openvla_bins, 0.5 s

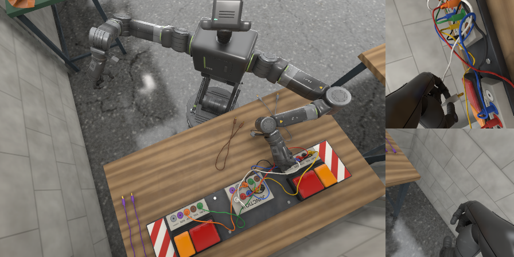R -427 -219 866, 4 31 95, -70 68 -19, 15, tips 17 26 107, 17 68 108, 6 43 74, -10 40 66, -22 39 59. L 448 151 791, 88 35 30, 27 -92 29, 1, tips 19 -36 105, 18 -58 107, 7 -45 62, -10 -44 56, -23 -42 50. Base. Camera 1781, -4 -31 -95

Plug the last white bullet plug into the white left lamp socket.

128 128 128 128 128 128 39 128 128 128 128 128 128 128 128 128 128 128 128 128 128 128 153 137 155 124 138 123 0 128 128 128 128 128 128 128 128 128 128 128 128 128 128 128 128 128 128
